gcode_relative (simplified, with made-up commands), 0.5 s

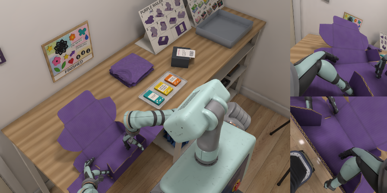R 389 -68 839, -51 -12 -85, 83 18 -52, 81, tips 13 -6 103, 17 88 105, 3 88 106. L 451 101 832, 5 -87 -50, -100 -5 0, 81, tips 11 11 103, 18 -88 105, 4 -90 105. Base. Camera -118 451 1974, 45 -52 -73, -76 -65 0

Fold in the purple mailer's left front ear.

T1 G91 G1 X0.1 Y-0.4 Z-0.1
T1 M100 (middle) 0.9 1.2 -1.1
T2 G91 G1 X-23.6 Y-42.3 Z-5.6
T2 M100 (thumb) 3.0 0.8 -1.0
